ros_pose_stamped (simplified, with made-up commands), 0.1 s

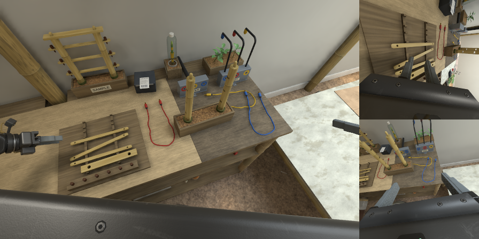R 423 -452 399, 69 37 -61, 48 -88 0, 110. L 394 533 151, 47 -56 -68, 5 -75 65, 29. Base. Head 5 57. Camera 120 6 795, 54 4 -84, 8 -100 0
right_pose: {position: {x: 0.4233, y: -0.4519, z: 0.3985}, orientation: {x: -0.871, y: -0.221, z: -0.426, w: 0.107}}
right_gripper: {position: 0.1100}
left_pose: {position: {x: 0.3935, y: 0.5333, z: 0.1506}, orientation: {x: 0.910, y: 0.107, z: 0.220, w: 0.333}}
left_gripper: {position: 0.0292}
base: {forward: 0.0000, left: 0.0000, turn_left: 0.000}
head: {pan: 0.081, tilt: 0.999}

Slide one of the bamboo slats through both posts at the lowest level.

right_pose: {position: {x: 0.4234, y: -0.4519, z: 0.3984}, orientation: {x: -0.871, y: -0.221, z: -0.426, w: 0.107}}
left_pose: {position: {x: 0.3962, y: 0.5418, z: 0.1454}, orientation: {x: 0.915, y: 0.023, z: 0.237, w: 0.325}}
